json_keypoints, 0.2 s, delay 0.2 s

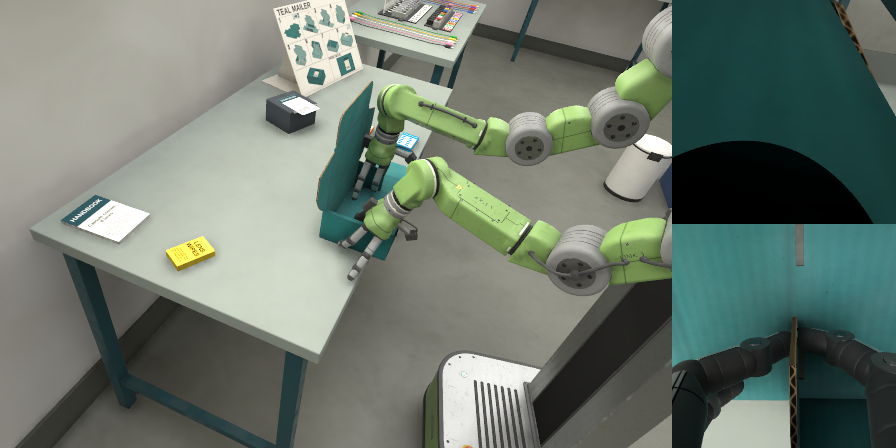R 576 -273 818, 7 -9 -99, 22 97 -7, 0, tips 18 1 139, 18 14 144, -18 77 147, -18 -38 146. L 597 -18 810, 49 -1 -87, 5 100 2, 126, tips 18 101 131, 18 -103 128, -18 -14 141, -18 6 148. Base. Camera 597 739 1506, 4 -76 -65, -98 -17 13
{"right": {"points": [567.9, -262.8, 936.9, 574.0, -282.8, 818.4, 578.4, -263.4, 817.0], "thumb": [18.1, 0.7, 138.8], "index": [18.4, 14.4, 143.8], "middle": [-18.4, 76.7, 146.6], "ring": [-18.4, -37.6, 146.2]}, "left": {"points": [538.1, -17.4, 914.4, 600.8, 54.8, 811.4, 593.8, -91.1, 808.5], "thumb": [18.4, 100.8, 130.8], "index": [18.4, -103.0, 127.9], "middle": [-18.4, -13.5, 141.4], "ring": [-18.4, 6.4, 147.9]}, "base": [0.0, 0.0, 0.000]}

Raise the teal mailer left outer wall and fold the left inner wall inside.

{"right": {"points": [567.1, -253.5, 914.1, 567.5, -280.2, 796.7, 571.9, -260.8, 794.1], "thumb": [18.3, 10.1, 132.9], "index": [18.4, 0.3, 139.2], "middle": [-18.4, 71.5, 148.5], "ring": [-18.4, -38.1, 146.5]}, "left": {"points": [537.4, -12.9, 888.6, 600.3, 57.0, 784.2, 590.7, -88.8, 783.0], "thumb": [18.4, 100.9, 130.8], "index": [18.4, -102.6, 127.8], "middle": [-18.4, -5.6, 139.3], "ring": [-18.4, -9.3, 141.1]}}
